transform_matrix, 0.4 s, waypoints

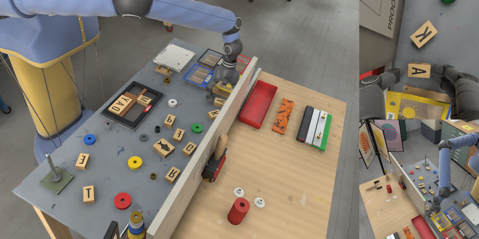R 860 229 34, 7 -8 -99, -96 -28 -5, 66, tips 0 -45 177, 15 44 179, -15 44 179. Base. Camera 1172 -743 938, -32 60 -73, 82 56 11
matrix: 0.271 -0.960 0.073 0.860 -0.957 -0.277 -0.084 0.229 0.101 -0.047 -0.994 0.034; gripper: 0.066; thumb: 0.000 -0.045 0.177; index: 0.015 0.044 0.179; middle: -0.015 0.044 0.179
base: 0.000 0.000 0.000

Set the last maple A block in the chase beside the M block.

matrix: 0.271 -0.960 0.075 0.860 -0.957 -0.277 -0.084 0.229 0.102 -0.049 -0.994 0.028; gripper: 0.050; thumb: 0.000 -0.037 0.177; index: 0.015 0.034 0.179; middle: -0.015 0.034 0.179
